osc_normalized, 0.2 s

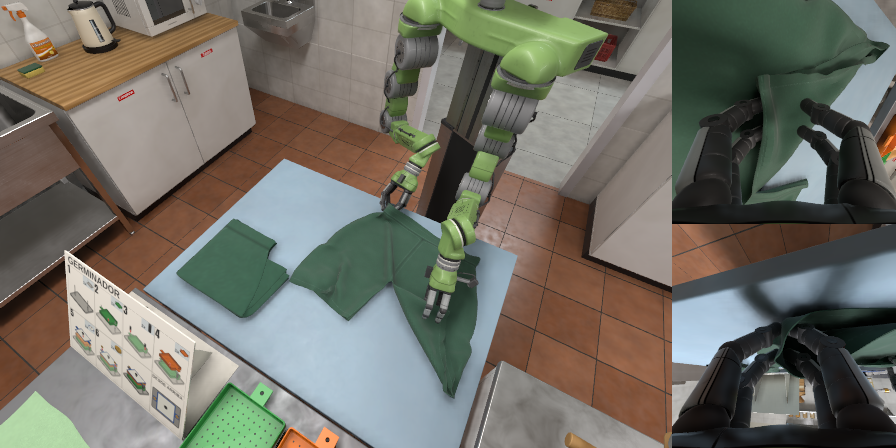R 299 46 852, 65 18 -74, -27 96 0, 0, tips 18 -8 148, 18 6 148, -18 6 148, -18 -9 148. L 425 437 855, 38 33 -86, 65 57 50, 34, tips 18 25 147, 18 -25 147, -18 -25 147, -18 25 147. Base. Camera 881 665 1764, -32 -55 -77, -87 50 1

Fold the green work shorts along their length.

[0.000, 0.000, 0.000, 0.000, 0.000, 0.000, 1.00, 0.000, 0.000, 0.000, 0.000, 0.000, 0.000, 0.000, 0.000, 0.000, 0.000, 0.000, 0.000, -0.005, -0.004, -0.009, 0.000, 0.000, 0.000, 0.61, 0.000, -0.020, 0.000, 0.000, 0.020, 0.000, 0.000, 0.021, 0.000, 0.000, -0.020, 0.000, 0.000, 0.000, 0.000]
